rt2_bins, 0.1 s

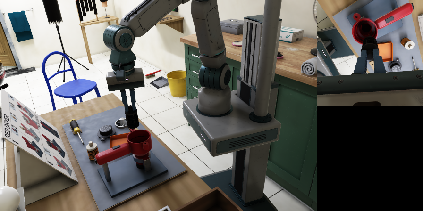R 453 203 252, 0 -1 -100, 99 -13 0, 13. Base. Camera 514 949 647, -18 -86 -48, -96 25 -9

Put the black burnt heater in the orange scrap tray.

0 135 111 128 128 128 117 254 128 128 128
